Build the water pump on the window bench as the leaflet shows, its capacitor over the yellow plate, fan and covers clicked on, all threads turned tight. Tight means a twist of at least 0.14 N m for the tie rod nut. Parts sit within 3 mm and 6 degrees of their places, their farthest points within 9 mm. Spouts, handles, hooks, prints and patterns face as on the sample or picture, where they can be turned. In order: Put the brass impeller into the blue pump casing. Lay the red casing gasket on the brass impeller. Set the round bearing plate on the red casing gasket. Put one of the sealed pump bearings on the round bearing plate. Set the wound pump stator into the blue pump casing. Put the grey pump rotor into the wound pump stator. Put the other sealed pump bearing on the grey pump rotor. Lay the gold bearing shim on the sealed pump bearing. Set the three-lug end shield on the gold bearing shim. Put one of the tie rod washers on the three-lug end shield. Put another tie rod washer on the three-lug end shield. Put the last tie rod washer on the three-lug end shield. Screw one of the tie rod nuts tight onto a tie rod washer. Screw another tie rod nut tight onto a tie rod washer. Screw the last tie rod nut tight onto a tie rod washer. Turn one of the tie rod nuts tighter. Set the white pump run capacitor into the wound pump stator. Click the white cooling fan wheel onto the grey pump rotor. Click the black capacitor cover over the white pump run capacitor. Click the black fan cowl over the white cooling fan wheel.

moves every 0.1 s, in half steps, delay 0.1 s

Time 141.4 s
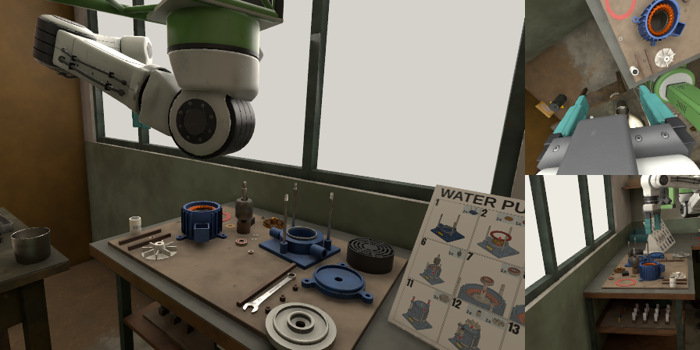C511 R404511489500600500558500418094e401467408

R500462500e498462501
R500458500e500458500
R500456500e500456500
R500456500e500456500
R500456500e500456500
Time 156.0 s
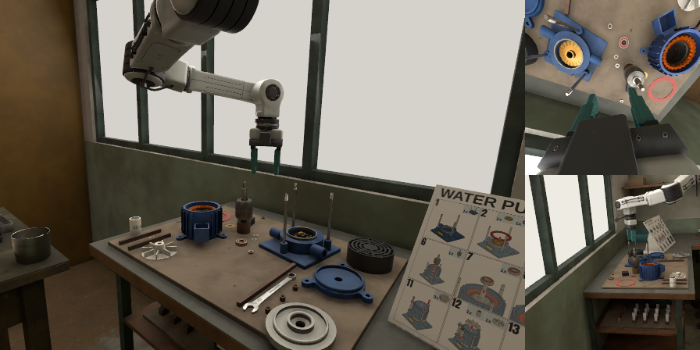C511 R499542472500600499400501502056e423469444

R418510568501454502500
R418518568500454500500
R420526566500454500500
R423534564501454502500e489514485
R428546560501454502500e497522490
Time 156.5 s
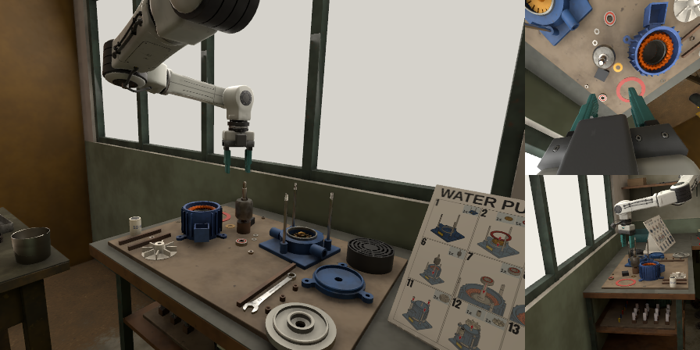C511 R478547490500600499408500460056e417473438

R431556558501456502500e501526492
R437568553502456499500
R444576546501458502500
R460588534501462502500
R475596523501466502500
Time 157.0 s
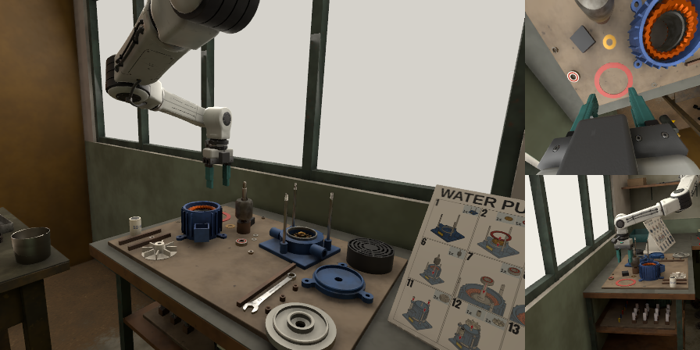C511 R462566504500600499431499427056e420483437

R485590511503478500500
R495574504502490499500
R501548502e518520504
R503526500
R502508499501500502500
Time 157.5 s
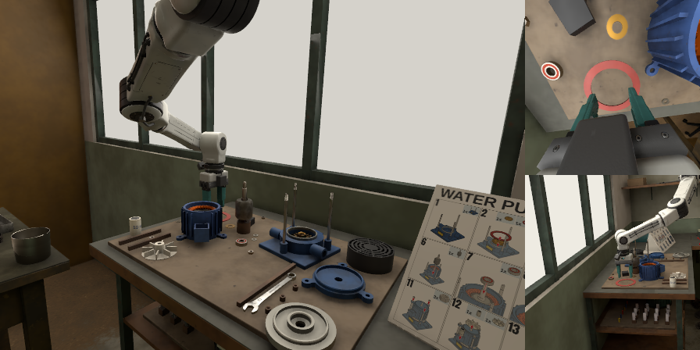C511 R460583505500600499440500420056e426492437

hold
hold
hold
hold
R500512500
R500526503
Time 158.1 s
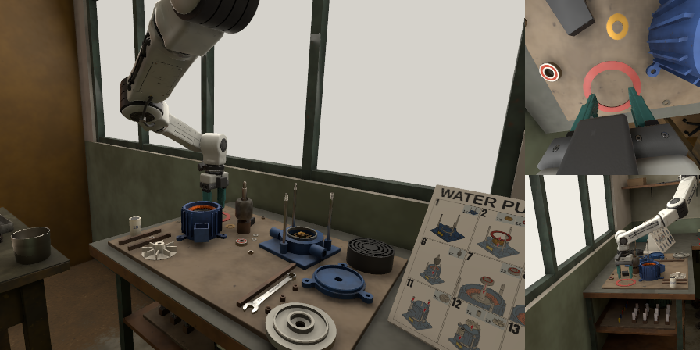C511 R460585505500600500440500420056e427493437

R501532502
R500526500
R500518500
R500510500
hold
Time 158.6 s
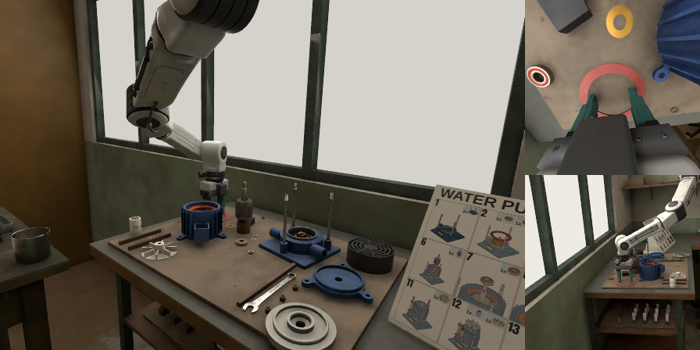C511 R460591506500600500440500420056e430496438

hold
hold
R500500500500500500511
hold
hold
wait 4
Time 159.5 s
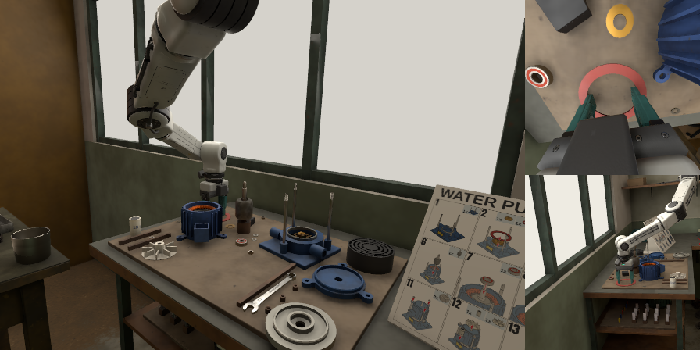C511 R460591506500600500440500420065e430496438

hold
R500478500
R502452499
R502422499
R505402494e462446498
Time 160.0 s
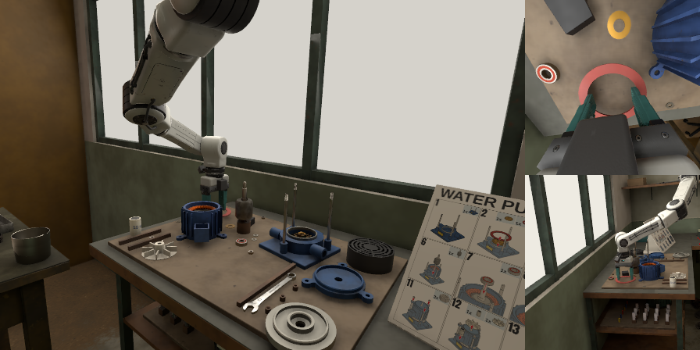C511 R460582505500600500440500420066e426492437

R517392485e462440498
R527394475e466444498
R541404465e473452497
R552412457
R564422448
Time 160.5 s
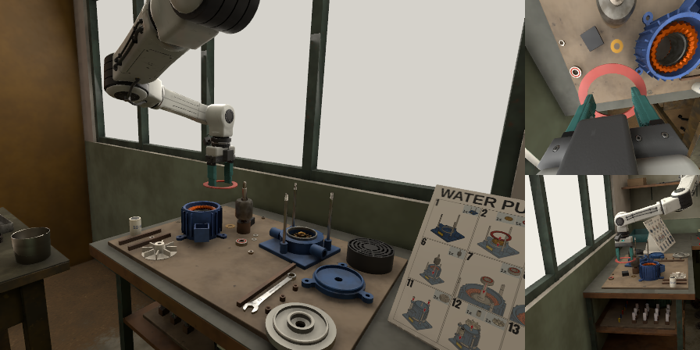C511 R469555498500600500440500420066e417478436

R571434441
R576446434
R580456434e509482516
R584466431e519486523
R585474430e527496527
